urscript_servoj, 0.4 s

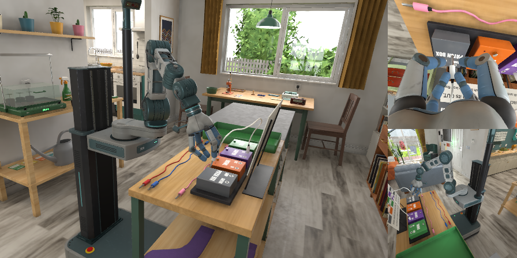R joints -10 49 -2 125 -21 32 -79, 584 -128 144, 48 0 -88, 51 82 28, 33, tips 0 -33 157, 33 0 158, 0 19 157, -19 0 157. Torso joints 570. Base. Camera 899 -949 517, -41 86 -31, 89 45 6
servoj([-0.1728, 0.8524, -0.0425, 2.1878, -0.3610, 0.5585, -1.3724])
rq_move(203)
set_thumb([0.000, -0.033, 0.157])
set_index([0.033, 0.000, 0.158])
set_middle([0.000, 0.019, 0.157])
set_ring([-0.019, 0.000, 0.157])
set_torso([0.570])
set_base([0.000, 0.000, 0.0000])

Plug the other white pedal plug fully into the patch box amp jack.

servoj([-0.1635, 0.8979, 0.0223, 2.3242, -0.5110, 0.1741, -1.2935])
rq_move(226)
set_middle([0.000, 0.006, 0.151])
set_ring([-0.006, 0.000, 0.151])
set_base([0.000, 0.000, -0.0001])
